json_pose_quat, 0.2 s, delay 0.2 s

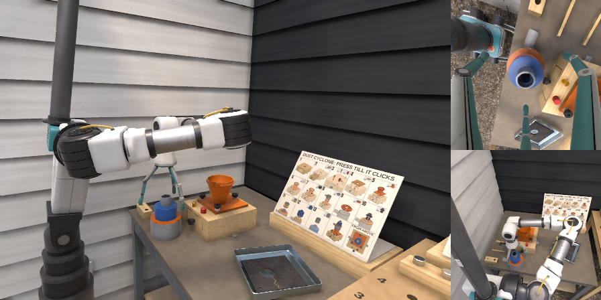R 359 -1 144, 0 0 -100, 97 -23 0, 175, tips 0 -95 199, 83 48 200, -83 48 200. Base. Camera -25 -963 579, 55 81 -22, 83 -56 4
{"arm": {"position": [0.359, -0.001, 0.144], "rotation": [0.001, -0.783, -0.622, 0.000], "gripper": 0.175, "thumb": [0.000, -0.095, 0.199], "index": [0.083, 0.048, 0.200], "middle": [-0.083, 0.048, 0.200]}, "base": [0.000, 0.000, 0.000]}

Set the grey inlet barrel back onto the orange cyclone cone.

{"arm": {"position": [0.359, -0.002, 0.062], "rotation": [-0.002, -0.783, -0.622, 0.000], "index": [0.082, 0.047, 0.200], "middle": [-0.083, 0.047, 0.200]}}
